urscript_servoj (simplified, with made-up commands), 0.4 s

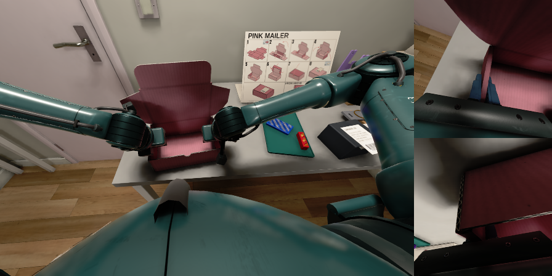R joints 94 36 -109 127 -131 76 -82, 437 -105 24, 54 2 -84, -2 100 1, 10. L joints 115 29 -127 129 58 -65 111, 429 115 43, 53 3 -85, 2 -100 -2, 9. Torso joints 294. Base. Head -10 49. Camera 104 -14 419, 64 -12 -76, -18 -98 0
right: servoj([1.6412, 0.6366, -1.9067, 2.2131, -2.2893, 1.3311, -1.4232])
right: rq_move(233)
left: servoj([2.0145, 0.4985, -2.2236, 2.2482, 1.0101, -1.1398, 1.9288])
left: rq_move(235)
set_torso([0.294])
set_base([0.000, 0.000, 0.0000])
set_head([-0.1822, 0.8625])

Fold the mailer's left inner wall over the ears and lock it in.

right: servoj([1.6229, 0.6312, -1.9231, 2.1907, -2.3112, 1.3262, -1.4158])
right: rq_move(234)
left: servoj([1.9682, 0.5012, -2.2369, 2.2312, 0.9632, -1.1181, 1.9333])
left: rq_move(236)
set_torso([0.293])
